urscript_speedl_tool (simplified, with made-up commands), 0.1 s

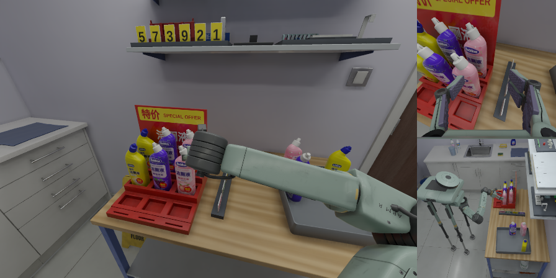R -24 304 453, -8 58 81, 100 0 10, 87. Base. Camera 557, 0 46 89, 100 0 0

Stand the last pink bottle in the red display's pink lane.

speedl(in_tool([0.018, 0.182, -0.019, -0.56, 0.01, 0.37]), a=5)
rq_move(76)
set_base([0.000, 0.000, 0.00])
